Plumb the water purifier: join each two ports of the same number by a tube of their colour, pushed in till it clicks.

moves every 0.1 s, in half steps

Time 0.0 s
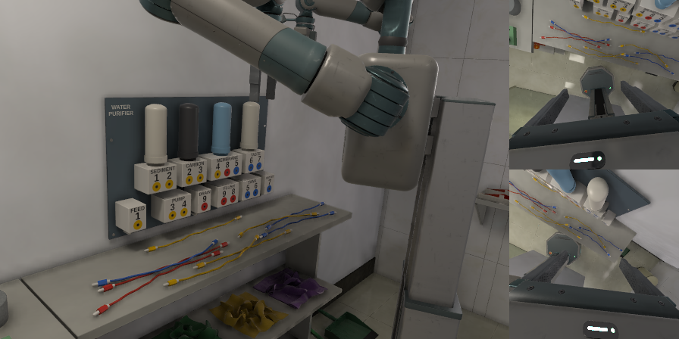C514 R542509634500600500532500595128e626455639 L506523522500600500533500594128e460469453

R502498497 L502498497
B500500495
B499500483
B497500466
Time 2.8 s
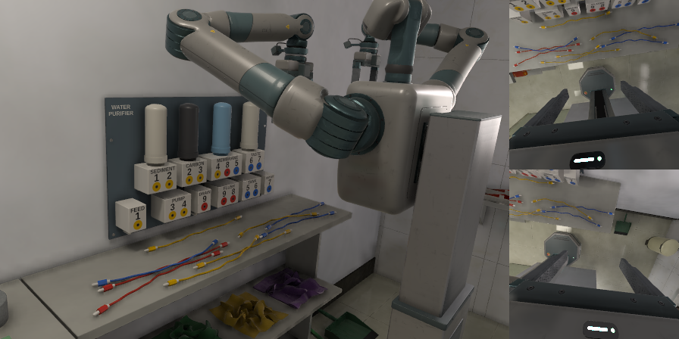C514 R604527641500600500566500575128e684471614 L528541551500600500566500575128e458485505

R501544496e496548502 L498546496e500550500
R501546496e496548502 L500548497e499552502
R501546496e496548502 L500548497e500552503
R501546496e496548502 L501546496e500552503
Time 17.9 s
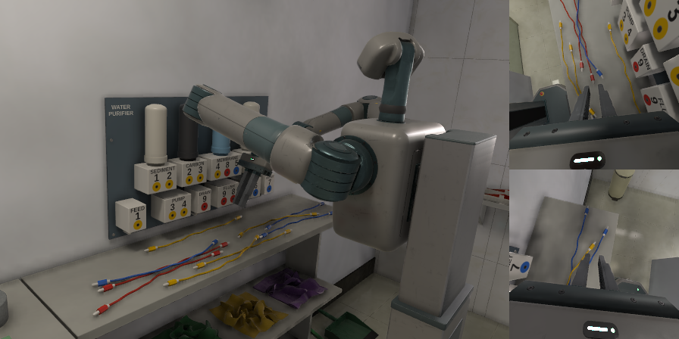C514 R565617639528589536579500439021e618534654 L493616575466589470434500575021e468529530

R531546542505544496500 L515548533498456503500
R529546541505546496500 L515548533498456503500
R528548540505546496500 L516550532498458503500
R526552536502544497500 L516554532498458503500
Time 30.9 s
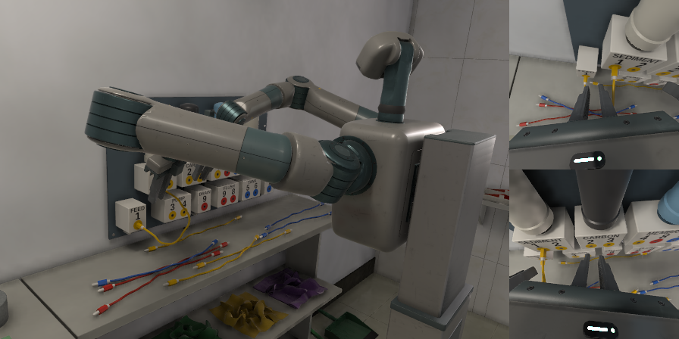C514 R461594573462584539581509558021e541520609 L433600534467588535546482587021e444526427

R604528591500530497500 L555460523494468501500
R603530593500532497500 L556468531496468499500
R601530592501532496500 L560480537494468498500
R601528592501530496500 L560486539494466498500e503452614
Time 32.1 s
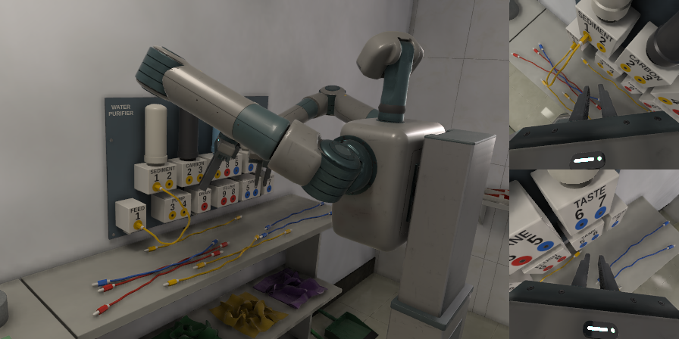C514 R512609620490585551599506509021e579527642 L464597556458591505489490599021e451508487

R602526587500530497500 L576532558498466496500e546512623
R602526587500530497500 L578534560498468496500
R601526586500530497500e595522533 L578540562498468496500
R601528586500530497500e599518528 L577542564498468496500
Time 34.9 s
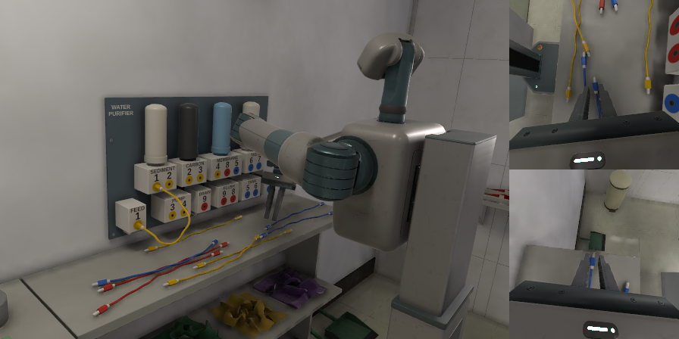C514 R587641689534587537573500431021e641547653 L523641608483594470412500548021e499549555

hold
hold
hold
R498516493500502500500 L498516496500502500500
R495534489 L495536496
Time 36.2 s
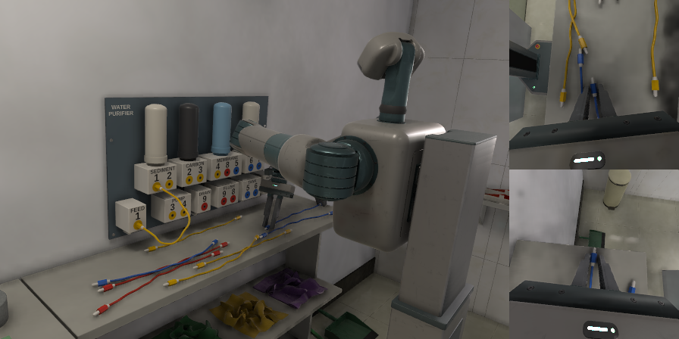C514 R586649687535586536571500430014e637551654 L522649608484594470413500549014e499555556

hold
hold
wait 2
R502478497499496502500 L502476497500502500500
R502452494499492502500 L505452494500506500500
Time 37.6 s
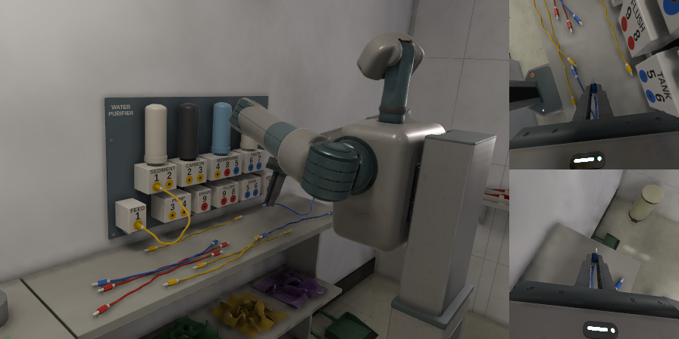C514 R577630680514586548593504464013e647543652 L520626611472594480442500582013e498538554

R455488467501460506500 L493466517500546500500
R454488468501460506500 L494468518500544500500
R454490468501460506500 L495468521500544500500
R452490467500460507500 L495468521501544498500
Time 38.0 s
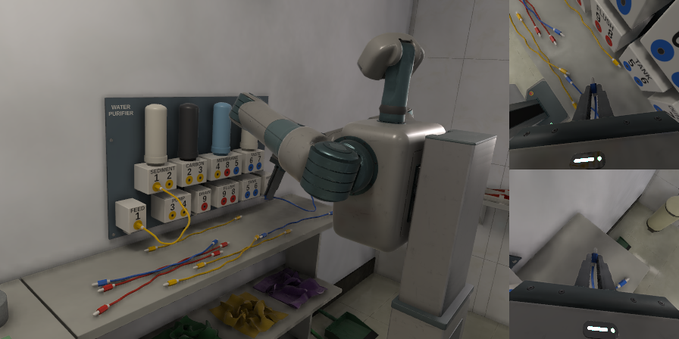C514 R570629676501586550599507486013e649543652 L519622615468594487464500593013e498534553

R450490466500460507500 L496466522501546498500
R450490463500460507500e501496498 L497466520500546500500
R448490462501460506500 L499466522502544501500
R450492461501460506500 L499464522502544501500
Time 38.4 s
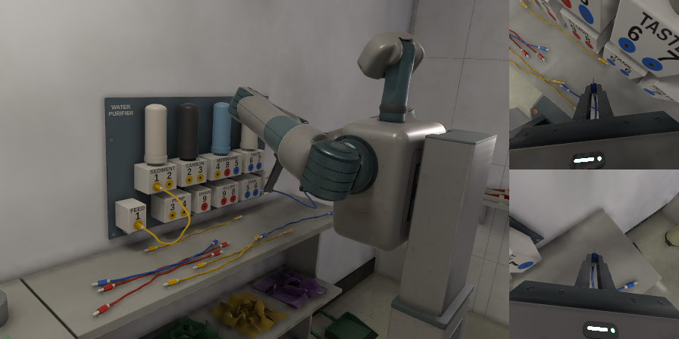C514 R560627669484586548598511513013e650543651 L519615620466594498495500600013e497530552

R450492461500460507500 L501466523500544500500
R450492461498460506500 L501466523500546500500
R448492459498460506500 L502466524500544500500
R449494458498460506500 L502464524501544498500
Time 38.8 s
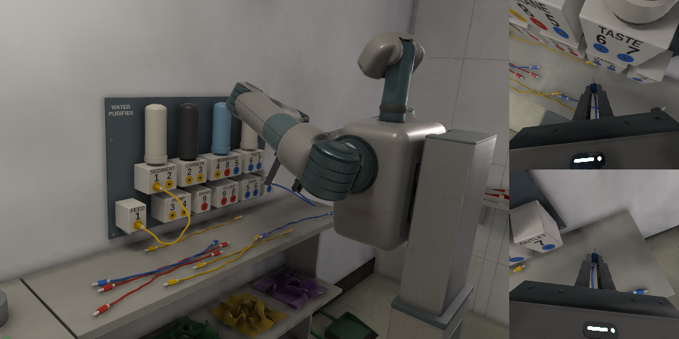C514 R550627662469586542592515537013e650543651 L519609624467594507522500597013e495526550

R449494455498460506500 L504464525501544498500
R449494455498460506500e489492502 L504464525500546500500
R447492454496460505500e483490503 L505464526502546501500
R446492455496460505500e480490503 L505464526502544501500
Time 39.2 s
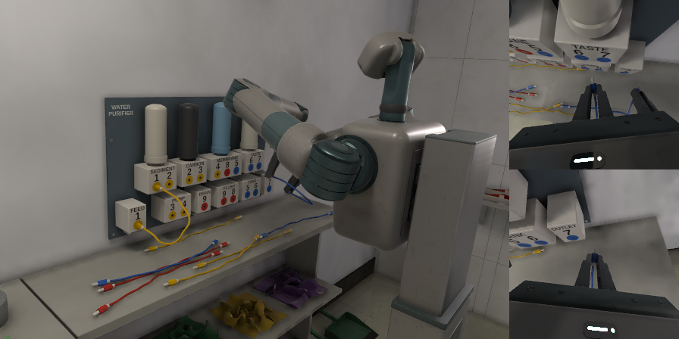C514 R542626656459585533581518556013e648542652 L519604629470594515546500589013e494524548

R450494461496464505500 L504466525502540501500
R454494468498468503500 L499470524500534500500
R459496482498476503500 L494476525500526500500
R465496494499484502500 L488486523501516498500
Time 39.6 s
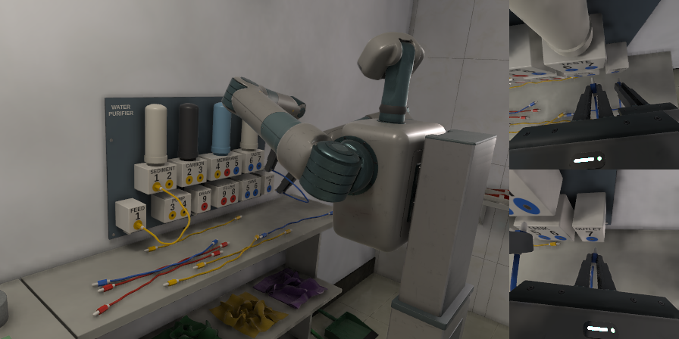C514 R533626650451585521567521571013e645541652 L519598635474594522565500576013e492523547

R477498501 L488492513
hold
L498496499502502501500
hold
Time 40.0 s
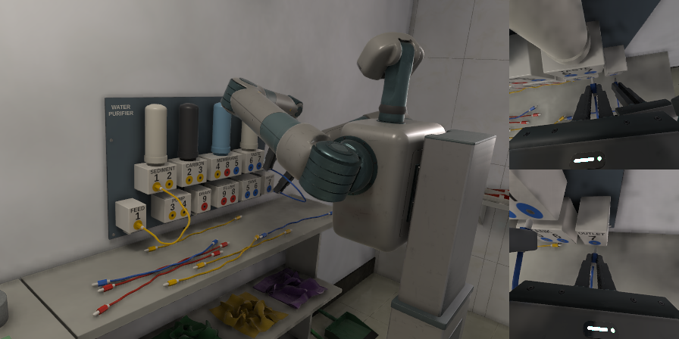C514 R531626651451585520566521573013e643541653 L518598636475594523567499574013e492523547

hold
hold
hold
R493496500500496500500 L493498500
R487494501500494500500 L487496501502500501500
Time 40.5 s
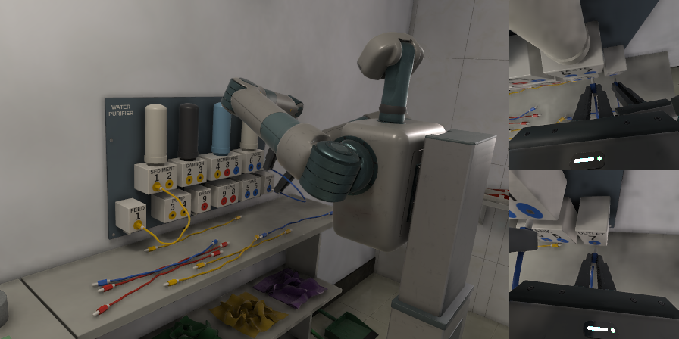C514 R531626651450585520565521573013e643541653 L518598636475594523567500574013e492523547

R483494503 L485496504
R484496505 L484498505
R486496509 L484498508
R486496512 L483498510
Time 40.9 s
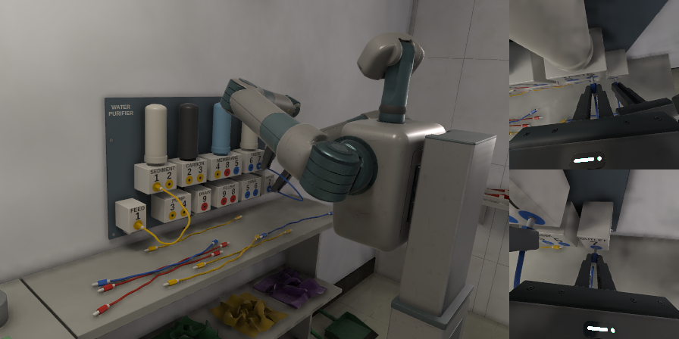C514 R528625652450585519564521574013e640540653 L515598638474594524567500574013e491524547

R486496512502500501500 L485498511500500503500
R485496511 L482498511502500504500
R485496511 L482498511
R487498511503500502500
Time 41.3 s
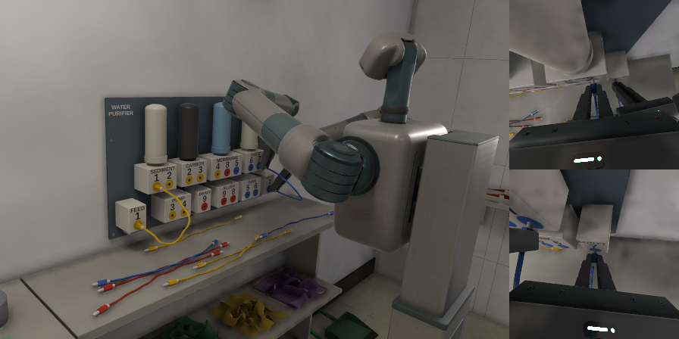C514 R527625653451585518564521574013e639540653 L514598639474594523568501574013e492525548

hold
hold
R483496513 L478498513505500504500
R475496521505500504500 L466498520506498505500
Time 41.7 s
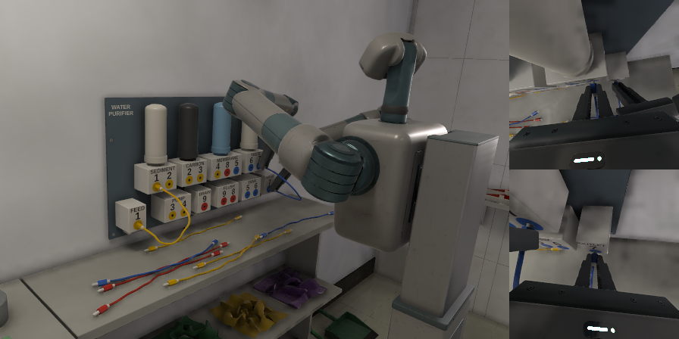C514 R526625654450585518563521574013e638540653 L513598639474594523568500574013e492525548

R467496528506500505500 L457498525507498508500
R464496533e480500503 L449500529508498509500
R462494534508502509500e486500502 L448500531510498510500
R464494533 L448500531
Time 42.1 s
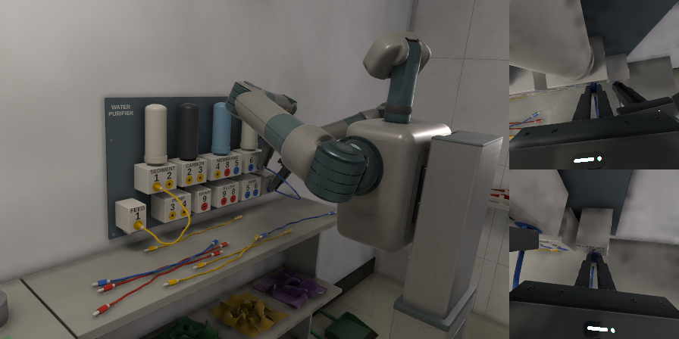C514 R525625655451585518563520575014e635539653 L512598640474594523568500574014e493527548

R466494530 L451500526
R469494529 L455500524
R479496519505502506500 L471500516505498506500
R490496507502502504500 L488498506505498504500
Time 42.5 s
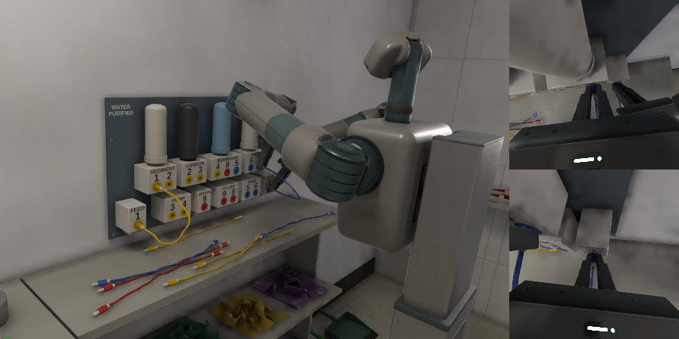C514 R525625655451585518563520575014e635539654 L512598640474594523568500574013e492527548

R498496499500502503500 L500498497502500501500
R503498492 L508498493500500500500
R503498492 L506498492
L506498492
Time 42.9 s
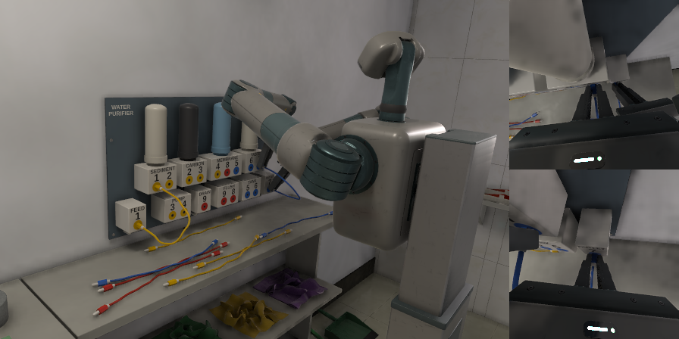C514 R525625655451585519564521574014e637539654 L512598640474594523567500574013e492525548

R500498493500500500500
hold
hold
R499498494498500499510 L505498494498500499510
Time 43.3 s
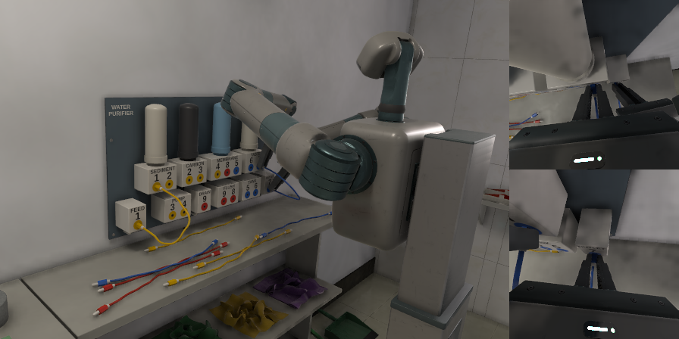C514 R525625655451585519564521574014e638539653 L512598640474594524567500574013e492525548

R502494494498500499507 L506494492500500497507
R512476491 L505478484
R524454488 L502460470500500500500
R529432477500504500500e534476490 L485446442502496501500
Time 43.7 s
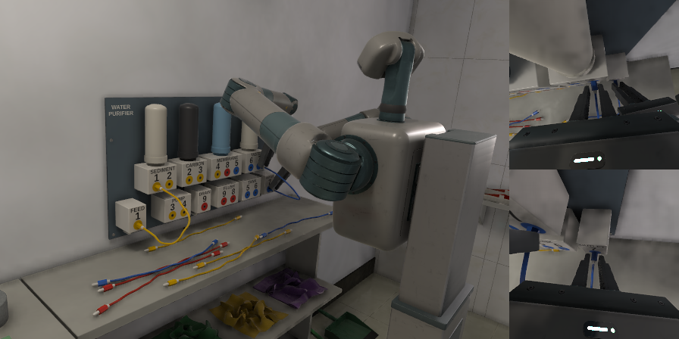C514 R527622654451585518564521574021e640538653 L513595638475594523568500574020e491523546

R529420467503508500500e525466489 L466444418502492501500
R516418455504514498500 L444456397502484501500
R502422447502520497500 L428470388502478501500
R493428442502524497500 L420482386500476503500
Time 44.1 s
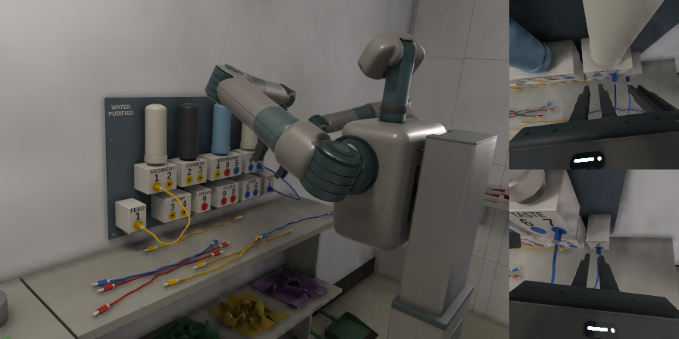C514 R531608647453585523570520569021e642532651 L505587622472593523561499579020e479514535

R490432443502524497500 L418488388499474502500
R488438442502524497500 L421490388499474502500e438474419
R485448439502524497500 L422490386500472503500
R480462436504524495500e404442489 L421492385500474503500
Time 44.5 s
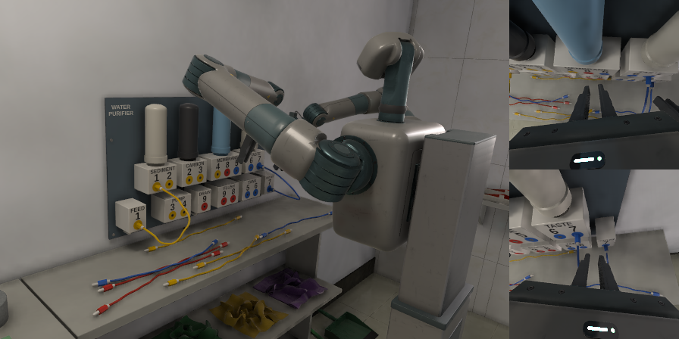C514 R529598639458585530578518559021e632523651 L493585605468593519550499586020e467509519

R476474435504524495500e395444485 L420496386500474503500
R471484434504526495500 L418498388500474503500
R470490433501526496500 L421500388500472503500
R471498431501526496500 L421500388499472504500
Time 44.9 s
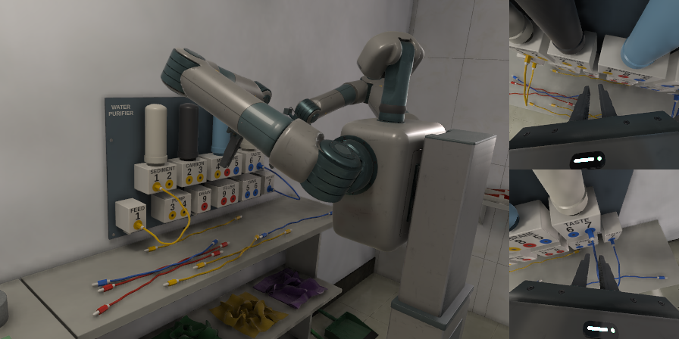C514 R524594626466586539588514545021e613513647 L477585583463592514534499594020e457507503

R468504432501524496500 L421504388499472504500
R465514430502524497500e371478460 L421508388498474503500e461506407
R460522429502526497500 L420514389498472503500e463510406
R459530428501526496500 L422518390500472503500e467514406
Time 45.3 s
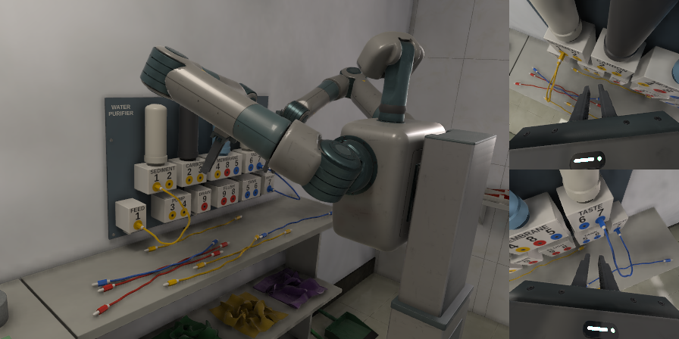C514 R518596614475586544594512531021e590509640 L462586563459591507518500598020e450508485

R459534428501526496500 L422522390500472503500e468520405
R457538426501526496500 L423526392499474504500e471526407
R457542426501526496500 L424530394499474504500e475530409
R456548425501524496500 L424538397499472504500
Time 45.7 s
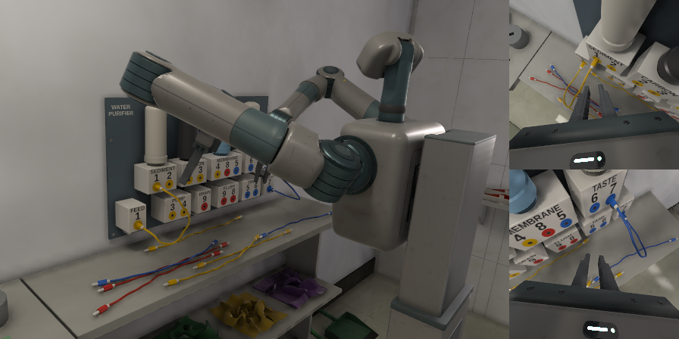C514 R511602603484586548598509517021e567510630 L450591547457590502503500600020e445512467

R456550425501524496500 L425544400499472504500
R454552427500524497500 L426550401498472503500
R454554427500524497500 L428552402498474503500
R456554428500524497500 L431556405499474504500e492544427
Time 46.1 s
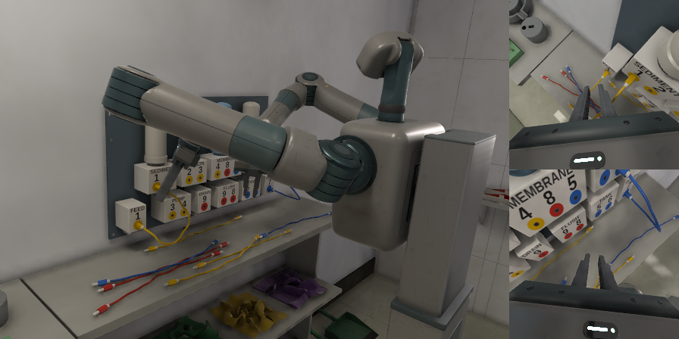C514 R501612588496587550600505499021e548518617 L434600526456589493484500599020e442520452

R456554428500524497500 L433562409499474504500
R456552431500524497500 L434568414499474504500
R458552432500524497500 L436576418498476503500
R459550435500522497500 L438582422498476503500
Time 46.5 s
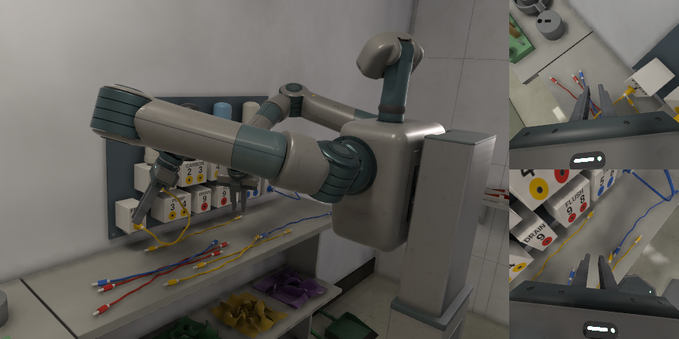C514 R493622575506586550599503484021e535528604 L422613510456588485468500595020e441528440

R459550435500522497500 L438586425499476504500e497550460
R458550439500520497500 L440586429499478504500e497560463
R453550448498520499500 L445586433499480504500e498570466
R449552472498516499500 L457582446498484503500e497562478
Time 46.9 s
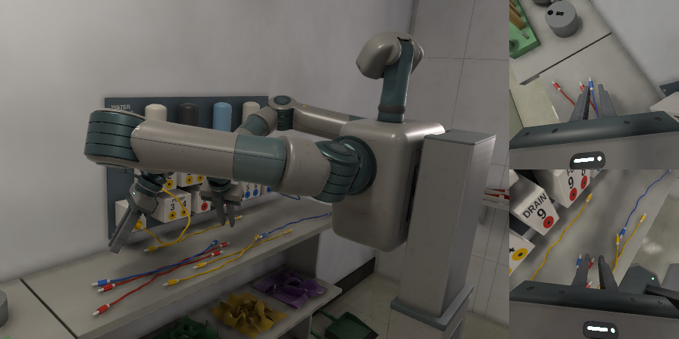C514 R485631564515586548596500471021e525538591 L411629497457587478455500590020e440539432

R446552500 L470572463498488503500
R454544518499504502500 L486552482
R467532525 L498534496
R484516518 L503514500502500501500
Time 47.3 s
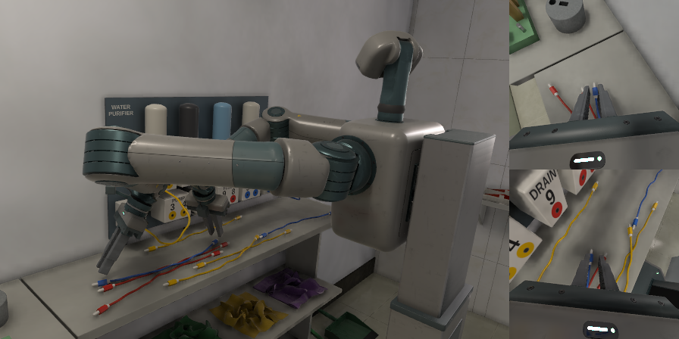C514 R476640565518586547594499466021e522546586 L406640492457587475451501587020e440545432

hold
hold
hold
hold
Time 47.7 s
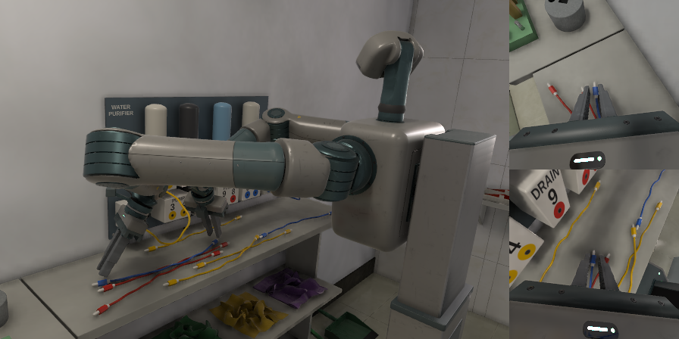C514 R475641566517587547594500466021e522547586 L407641492457587475451500587020e440546432

R502498501
hold
L503496502
L506496505
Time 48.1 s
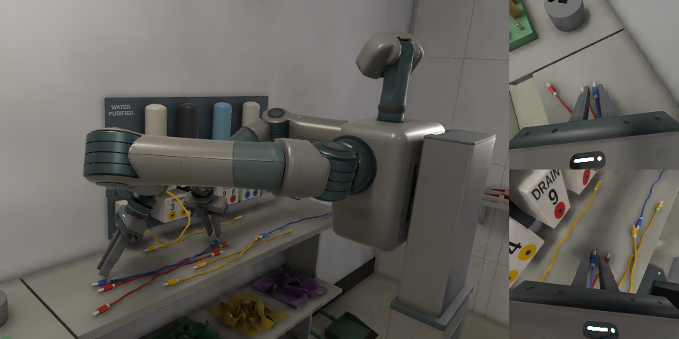C514 R475641566517587547594500466021e522547586 L407641492457587475451500587020e440546432

hold
hold
hold
hold
R504504501 L495510496
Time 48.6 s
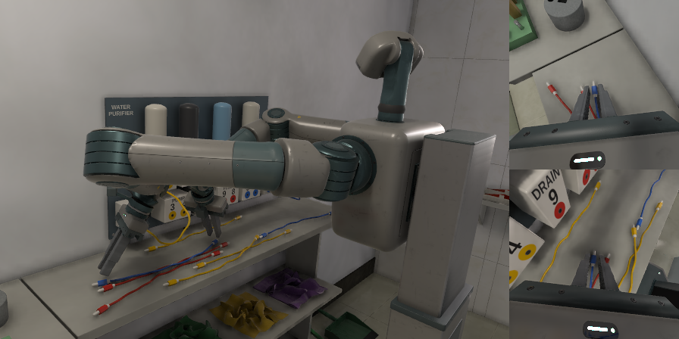C514 R475641566517587547594500466021e522547586 L407641493457587475451500587020e440546432

R506510502500498500500 L490522493500502500500
R506518502 L490530493
R504522501500498500500 L497528498
R503518500 L500516503499502502500
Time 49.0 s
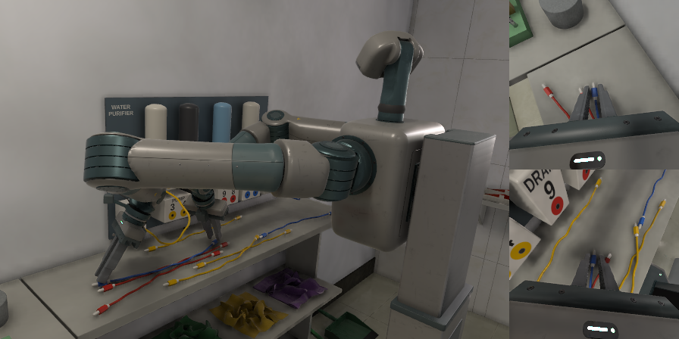C514 R475644567516587547595500467021e522549586 L405646492457587476451500587020e440548432

R503510500 L502506507499504502500
R504506501 L502498511500508500500
R504508501 L501498516500510500500
R504510501 L501500516502510501500
